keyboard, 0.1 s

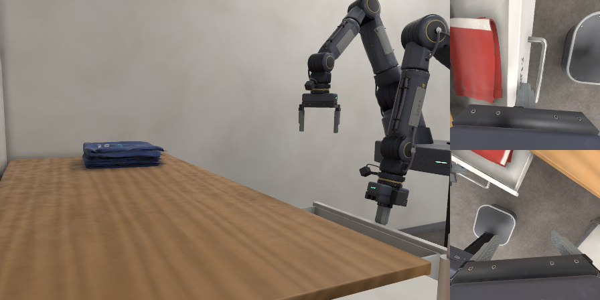R 324 84 1343, 0 100 0, -85 0 52, 110. L 424 334 1022, -20 98 -9, 88 22 42, 0. Base. Camera 1086, 0 12 99, 100 -1 0

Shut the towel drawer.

R> x1 L> a7 s4 j1
